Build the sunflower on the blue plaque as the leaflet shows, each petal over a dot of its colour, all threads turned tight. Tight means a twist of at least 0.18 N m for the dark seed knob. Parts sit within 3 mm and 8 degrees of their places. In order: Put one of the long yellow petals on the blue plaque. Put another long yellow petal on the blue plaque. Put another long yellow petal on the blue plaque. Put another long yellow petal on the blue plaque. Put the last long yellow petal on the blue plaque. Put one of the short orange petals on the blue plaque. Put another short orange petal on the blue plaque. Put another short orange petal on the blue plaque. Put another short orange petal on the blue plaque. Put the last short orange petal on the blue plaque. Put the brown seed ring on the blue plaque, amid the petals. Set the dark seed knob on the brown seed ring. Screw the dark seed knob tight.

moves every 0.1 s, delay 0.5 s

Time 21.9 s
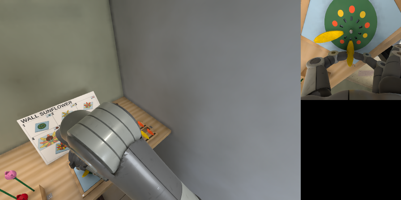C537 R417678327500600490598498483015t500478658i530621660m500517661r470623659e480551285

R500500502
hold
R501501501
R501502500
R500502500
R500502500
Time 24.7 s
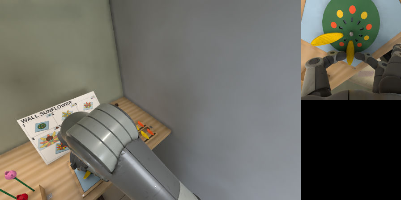C537 R417681328500600491598498483024t500475658i530621660m500522661r470623658e479552286

R500498500
R500495500
R501490500
R501484501500499500500
R502480503500496500500
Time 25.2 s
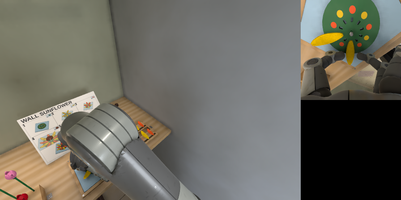C537 R417681328500600491598498483032t500471658i530625657m500526660r470624657e479552286

R507483510500486501500
R512490518500475502500
R517496525500465503500
R520499529500459504500
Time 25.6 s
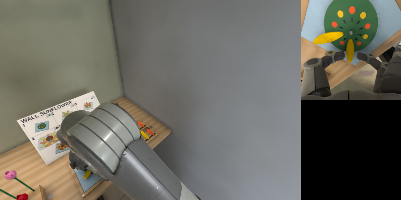C537 R417678328500600491599498483032t500471658i530625657m500527660r470624657e480551286

R522500531501456505500
R522500532501455505500
R522499531501455504500
R522500531501456504500
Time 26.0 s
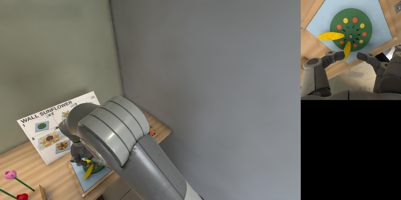C537 R421672333501600491599500511032t500471658i530625657m500527660r470624657e484549287

R522500531501455504500
R522500532501455503500
R522500532501456503500
R521500531501456504500
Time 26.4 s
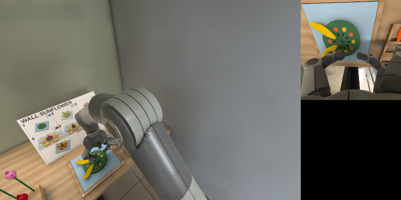C537 R430672347499600492570506571032t500471658i530625657m500527660r470624657e491548296

R522500531502455504500
R522499531502455503500
R522499531502455503500
R522500532502455503500
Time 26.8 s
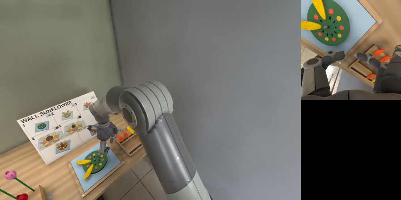C537 R439672360499600493516507598032t500471658i530625657m500527660r470624657e498549305

R522501532502456503500
R521500531502456503500
R521500530502456502500
R521501530502457502500
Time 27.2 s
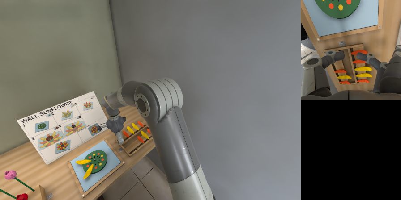C537 R450672375498600494442504581032t500471658i530625657m500527660r470624657e505551314

R521504531502456502500
R521507531502456502500
R520513529503460502500
R517518524502466502500
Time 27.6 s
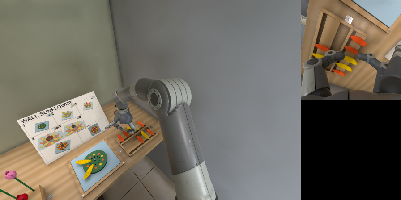C537 R459672389497600495404498526032t500471658i530625657m500527660r470624657e514555323

R510518515502478501500
R505516507501489501500
R501511502
R501507501
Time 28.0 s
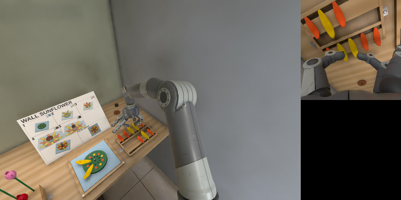C537 R468674403497600496408495461032t500471658i530625657m500527660r470624657e521561332

R500504500
R500502499
hold
hold
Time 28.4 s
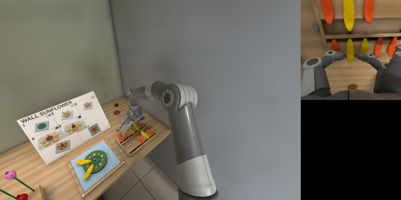C537 R472682409496600496424494436032t500471658i530625657m500527660r470624657e525568338

R500500500t500501500m500499500
R499503499t500506500m500495500
R499506498
R499505498m500495500
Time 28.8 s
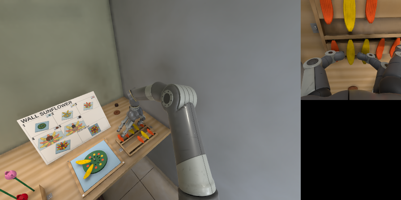C537 R472683408496600496423495436032t500471658i530625657m500527660r470624657e525569339

R500504499m500495500
Rt500502500m500496500
R500502499t500502501
R500497499t500502499i500498502m500492496r500498502
R500491499t500507495i500494505m500484491r500493506
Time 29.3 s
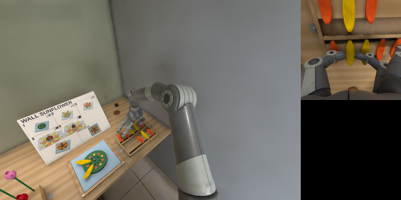C537 R472685408496600497423495436025t500475658i530625657m500523660r470624657e525569339

R499481499500500500500t500510493i500493506m500480488r500493506
R497473497t500510494i500492506m500484491r500492506
R487472489501501500500i500492506m500485493r500492506
R475477479501503500500t500509496i500492506m500489496r500492506
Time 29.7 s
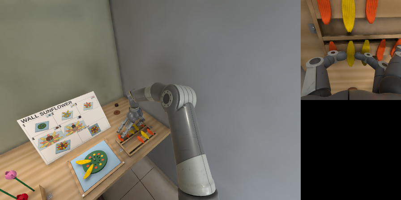C537 R472685408496600497423495436019t500478658i530625657m500520661r470624657e525569339

R463486467501505500500t500507496i500492505m500492497r500492505
R454494461502505500500t500505497i500492505m500495498r500492505
R451498458502505501500t500503498i500492505m500497499r500492505
R450499457502505501500t500502499i500492505m500498499r500492505
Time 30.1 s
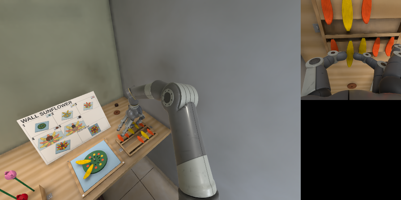C537 R471678407496600497423495436015t500478658i530618663m500515658r470617663e525566336

R452499458502506501500t500501499i500495503m500499499r500495503
R451500457502506501500i500500499m500500499r500500499
R451500457502505501500i500505496r500506496
R452501459502505501500t500499500i500509494m500501500r500510494
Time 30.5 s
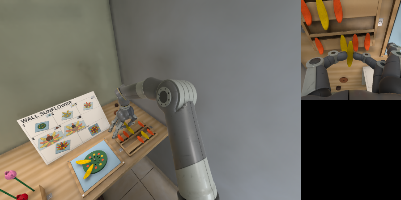C537 R456671394496600500420496441014t500478657i530608670m500515660r470607670e519559329

R457504463502505501500t500501500i500510494m500498500r500510494
R464507468501504501500t500502500m500496499r500506496
R477511479501502501500i500501500r500500499
R489513491501501501500i500497502r500497502
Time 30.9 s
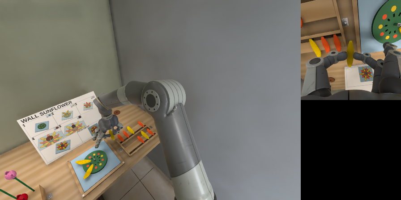C537 R434671375495600503414497448014t500479657i530601674m500516660r470601674e508555321

R497511497i500498502m500497499r500498501
R499508499t500502499i500501499r500502499
R500505500t500501499i500504497m500498499r500504497
Rt500501500i500505496r500506496
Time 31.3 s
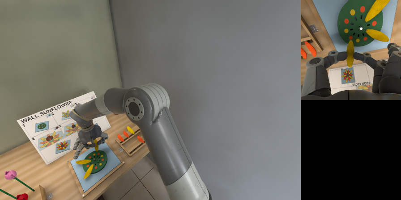C537 R415672359494600507411498455015t500478657i530611667m500517660r470611667e497556315

R501501501i500506496r500506496
Ri500505496r500506496
Ri500505497m500499499r500505497
Ri500504497r500504497
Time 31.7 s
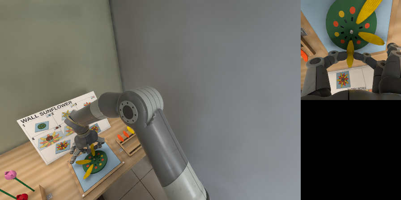C537 R412677356494600508410498456015t500478658i530610668m500517660r470609668e494558315

hold
Rt500501499i500502498r500502498
R500500500499500500500
R500500499497500499500i500501499
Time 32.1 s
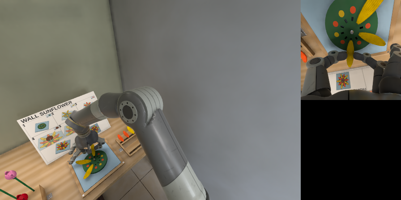C537 R412678356494600508410498456015t500478658i530616664m500517660r470616664e494558316

R500501499495500498500t500502499i500499501m500497499r500504497
R499501499496500498500i500497503m500496499r500502498
R500502500t500503499i500495504r500500499
R500501500r500498501
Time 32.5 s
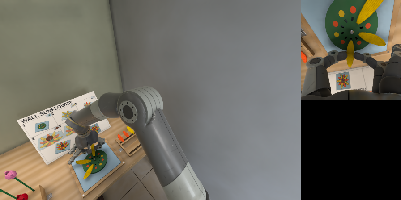C537 R412678356494600508410498456016t500478658i530620661m500517660r470618663e494558316

R501502500t500502499i500499501m500497498r500495504
R500502500i500499501r500496503
R500503500i500499500m500497499r500498502
Ri500503498m500498499r500501499
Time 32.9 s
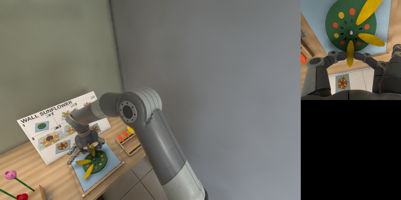C537 R412678356496600502410497456016t500478658i530620661m500517661r470620661e493560318

R501503500t500501499i500503498r500503498
R500503500i500503497r500503497
R500503500i500501499r500503497
R500502500i500502498r500503498
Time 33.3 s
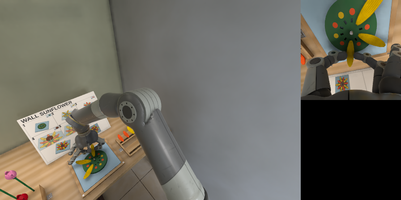C537 R412679356496600502410497456016t500478658i530618663m500517661r470616664e493561318

hold
R500501500r500501499
Ri500501499r500501499
hold
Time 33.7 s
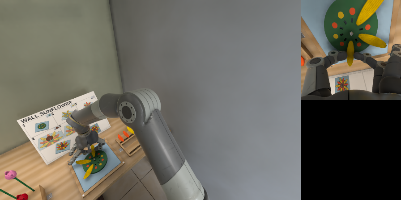C537 R412681356496600502410497456016t500478658i530619662m500517661r470618662e492561319

hold
Rt500501500m500499500r500502498
Rt500501500m500499500r500499500
Rt500498500m500502500
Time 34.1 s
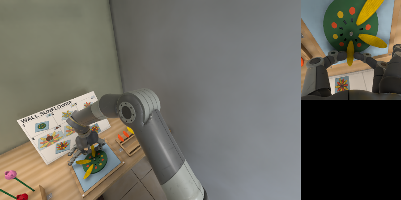C537 R412681356496600502410497456016t500478658i530621660m500517661r470622660e492562319

Rt500497500m500503500r500502499
Rt500495500m500505500
Rt500494500i500501499m500508500r500507494
Rt500496500i500502498m500506499r500506495
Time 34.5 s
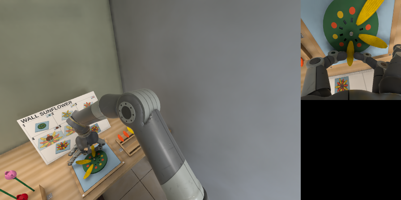C537 R412681356496600502410497456016t500478658i530621660m500517661r470619662e492562319

Ri500503498r500505496
Rr500503497
Ri500501499
Rr500502498
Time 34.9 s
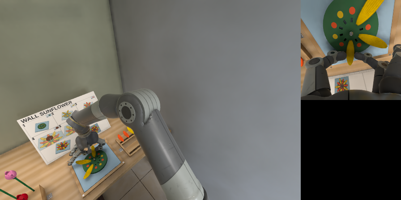C537 R412681356496600502410497456021t500475658i530621660m500520661r470617664e492562319

R501499500r500505496
R501497500
R500492500i500503497r500502498
R501486501i500503497
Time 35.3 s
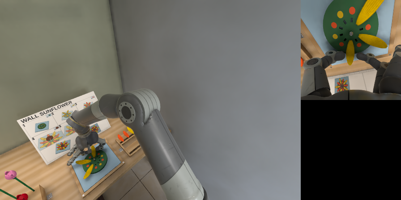C537 R412681356496600502410497456031t500472658i530625657m500526660r470623658e492562319

R503480502i500503497
R511481509500498500500i500503497
R523487519499496500500i500506495
R535494530499494499500
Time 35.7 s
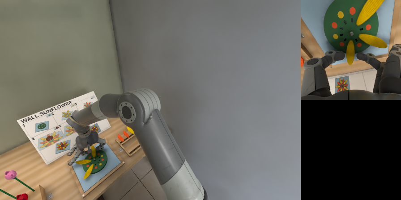C537 R412681356496600502410497456031t500471658i530620661m500526660r470624658e492561319

R544498538499493499500i500505496
R549500541499492499500i500503497
R550500543499491499500
R550501543499492499500
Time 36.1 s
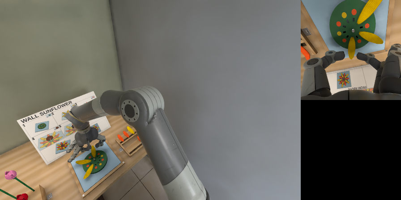C537 R414673358496600502411497455031t500471658i530618663m500526660r470624657e495558317

R549504542499492499500
R547509540499492499500
R544515537500493499500
R534518528500495499500
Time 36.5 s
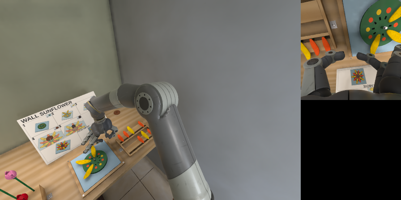C537 R432672373497600501416497445031t500471658i530623658m500526660r470624657e506557322

R519518516500497500500
R508515507
R503511502
R500506500
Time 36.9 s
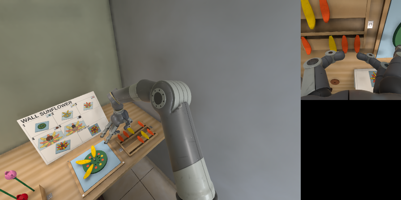C537 R454674392497600498424497435031t500471658i530625657m500526660r470624657e517560329

R499503500
R500502500
hold
hold
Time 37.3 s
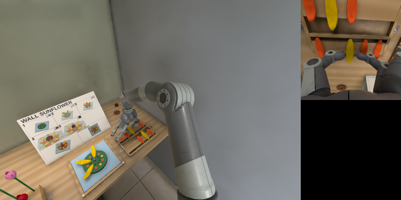C537 R464682400498600498428497431031t500471658i530625657m500526660r470624657e521565335

hold
R499503499t500505500m500495500
R499506499
R500506499t500505500m500495500
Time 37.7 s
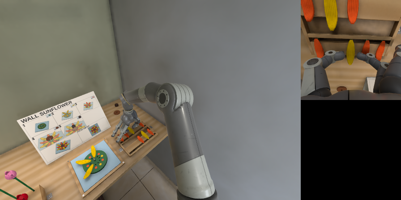C537 R464683400498600498428497431031t500471658i530625657m500526660r470624657e521566335

Rt500504500m500495500
hold
Rt500498500m500499500
R500496500t500501498i500497502m500495497r500498502
R500491500i500495504r500495504
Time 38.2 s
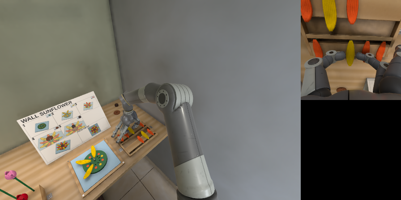C537 R464685400498600498428497431025t500474658i530625657m500523660r470624657e520566336

R500481499t500503498i500494505m500495498
R499474497500503500500t500504498m500495498r500496503
R495473491500512499500i500495504m500494498r500495504
R491477482499522498500t500505498i500494504m500493497r500494504
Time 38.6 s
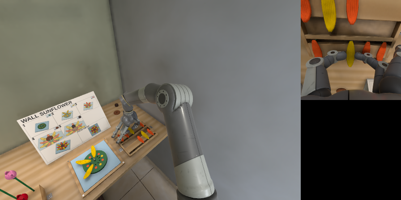C537 R464685400498600498428497431020t500476658i530624657m500520660r470624657e520566336

R487485474499532498500t500505498i500494504m500492497r500494505
R485492468500539497500t500506498i500494504m500492497r500494504
R484497466500542497500t500507497i500495503m500491496r500494504
R483499466500543497500t500508497i500495504m500491496
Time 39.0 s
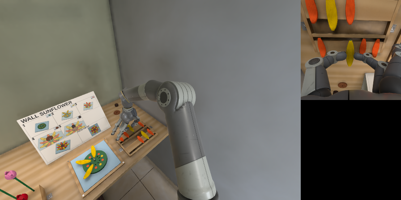C537 R464676399498600498425497434018t500476657i530618662m500518659r470619662e521563333

R484500466500544497500i500494504m500490495r500493504
R483500466501543498500t500506497i500493504m500491496r500492505
R483500466501543498500t500505498i500492505m500493498r500492505
R484500466501543497500t500504498i500492504m500495498r500492504
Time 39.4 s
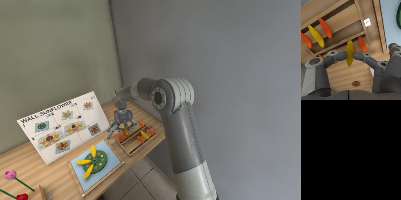C537 R458671387501600498402500480016t500477658i530611667m500516659r470611667e516555324

R484500466501543497500t500502499i500495503m500497499r500497501
R483499466502543498500i500502499m500498499r500502498
R484500467502542498500t500501499i500508496r500509495
R484500467502541497500i500511494m500499499r500511494
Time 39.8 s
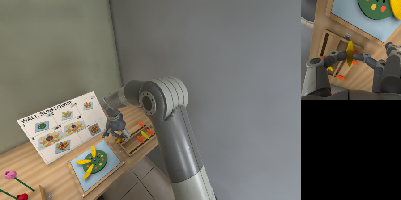C537 R450671372503600498411503545014t500478658i530604671m500516659r470603672e508550314

R484500467502541497500i500511493r500511493
R484501467503541497500t500501500i500510493r500510494
R486504470503539498500i500508494r500508494
R487508473503534498500t500502500i500513490m500502500r500512491
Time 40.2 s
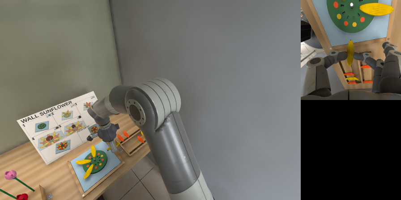C537 R443671357505600498458504590015t500478658i530601674m500516660r470600673e502547305

R492511483502522499500i500510492m500502501r500510492
R496513492500510500500t500501500
R499511498500504500500
R500508500500501500500
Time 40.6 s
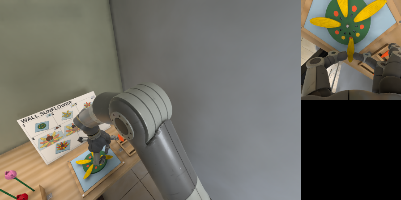C537 R436671342509600498519500598014t500479658i530614666m500516659r470614665e496545296

R500504499
R500502500
hold
R500501500
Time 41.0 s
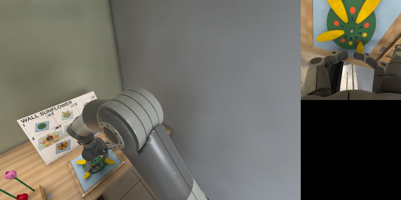C537 R433675336509600498546498589014t500480658i530624658m500517660r470624657e491546293

hold
hold
hold
R500495500t500493500m500508500
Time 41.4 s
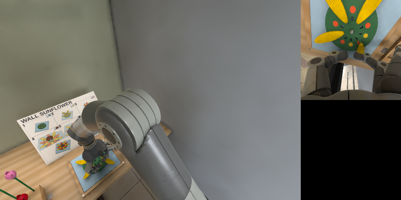C537 R433678336509600497547498588014t500480658i530625657m500517660r470625657e490547293

R500491500
R501487500500499500500
R501485501500497500500
R501489501499488500500
R501495502498478501500t500499500
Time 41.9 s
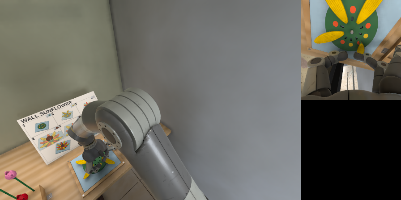C537 R433678336509600497547498588014t500480658i530625657m500517660r470625657e490547293

R502498503497466502500
R503499504496457502500
R503500504496453502500
R503501504497452502500
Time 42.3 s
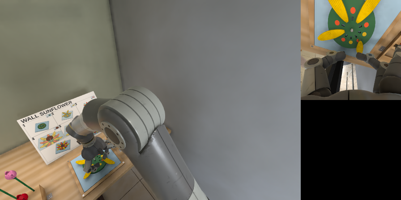C537 R433673336509600498545498589028t500474658i530625657m500525660r470625657e492545292

R503500504497451502500
R503499504497452503500
R503500504497452503500
R503500504498452502500
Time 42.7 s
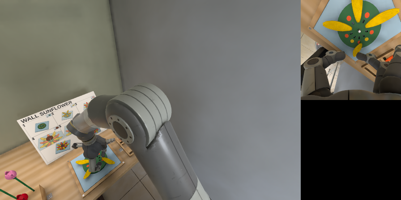C537 R434671337508600498497502600029t500473658i530625657m500525660r470625657e495545295

R503500504498452502500
R503500505498451502500
R503500505499451502500
R503500504499452502500
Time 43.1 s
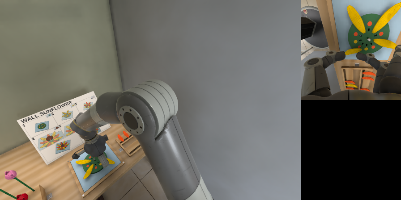C537 R435672339506600498430505571029t500473658i530625657m500525660r470625657e500545299

R503500503499452501500
R503500504500452501500
R502500504500454502500
R502499504500458501500
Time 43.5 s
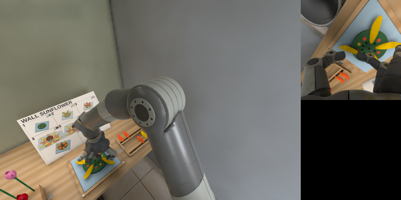C537 R436672341503600499400504503029t500473658i530625657m500525660r470625657e504545303

R502499503500469501500
R501500501500481501500
R501500500500491500500
hold
